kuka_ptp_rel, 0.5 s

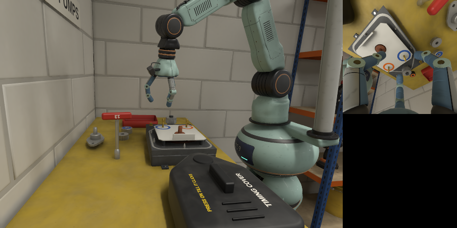R joints -10 14 104 -13 56 87, 451 35 1065, 1 -17 -99, 35 -92 16, 71, tips 0 -43 147, 38 22 147, -38 22 147. Torso joints 296. Base. Camera 555 743 1161, -19 -96 -21, -98 18 5

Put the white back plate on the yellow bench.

PTP_REL {A1 -12.36, A2 -0.72, A3 10.30, A4 -4.94, A5 -5.50, A6 34.35}
GRIP(70.7)
